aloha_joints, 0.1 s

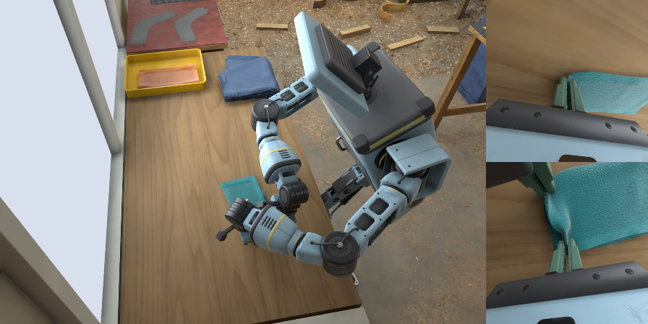R joints 115 -15 -101 79 -103 89 -87, 430 136 25, 20 -14 -97, 4 -99 15, 6. L joints 109 33 -90 86 -83 84 52, 526 150 25, -20 -16 -97, 4 -99 16, 4. Torso joints 382. Base. Camera 745 812 1198, -19 -63 -75, -96 29 0
[1.905, 0.581, -1.573, 1.496, -1.444, 1.458, 0.914, 0.03, 1.999, -0.262, -1.763, 1.376, -1.801, 1.549, -1.526, 0.05, 0.382, 0.000, 0.000, 0.000]

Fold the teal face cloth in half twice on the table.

[1.904, 0.582, -1.573, 1.497, -1.443, 1.457, 0.913, 0.02, 1.999, -0.264, -1.762, 1.374, -1.803, 1.545, -1.524, 0.14, 0.382, 0.000, 0.000, 0.000]
